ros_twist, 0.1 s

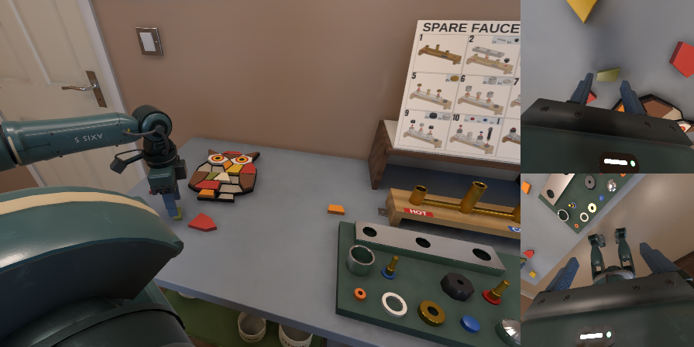R 349 -46 352, 0 0 -100, 0 -100 0, 110. L 258 528 43, 1 -1 -100, 57 82 0, 50. Base. Head 45 34. Camera 92 62 438, 58 58 -57, 71 -71 0

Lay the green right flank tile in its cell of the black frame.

right_twist: {linear: {x: 0.000, y: 0.000, z: 0.000}, angular: {x: 0.00, y: 0.00, z: 0.00}}
right_gripper: {position: 0.110}
left_twist: {linear: {x: 0.000, y: 0.000, z: 0.000}, angular: {x: 0.02, y: -0.01, z: -0.01}}
left_gripper: {position: 0.050}
cmd_vel: {linear: {x: 0.000, y: 0.000}, angular: {z: 0.00}}
head: {pan: 0.00, tilt: 0.00}
